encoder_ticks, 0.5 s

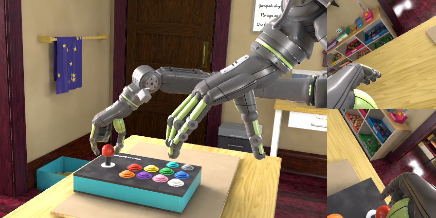R joints 84 30 -78 63 70 -60 19, 681 -178 115, 0 1 -100, 96 26 0, 23, tips 15 21 125, 15 73 125, 6 44 74, -10 40 66, -22 39 60. L joints 101 65 -64 121 82 -97 53, 424 269 292, 0 0 -100, -100 0 0, 96, tips 15 12 123, 21 -106 124, 4 -106 125, -13 -107 122, -28 -104 102. Torso joints 370. Base. Camera 469 773 461, 6 -97 -23, -100 -8 5
3009,2391,1158,2766,2850,1363,2268,23,15,21,125,15,73,125,6,44,74,-10,40,66,-22,39,60,3197,2793,1325,3424,2984,939,2646,96,15,12,123,21,-106,124,4,-106,125,-13,-107,122,-28,-104,102,370,0,0,2048

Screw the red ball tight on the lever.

3005,2407,1168,2760,2861,1364,2242,23,15,20,124,15,73,126,6,44,74,-10,40,65,-21,39,59,3197,2793,1325,3425,2984,939,2647,96,15,12,123,21,-106,124,4,-106,125,-13,-107,122,-28,-104,102,370,0,0,2048
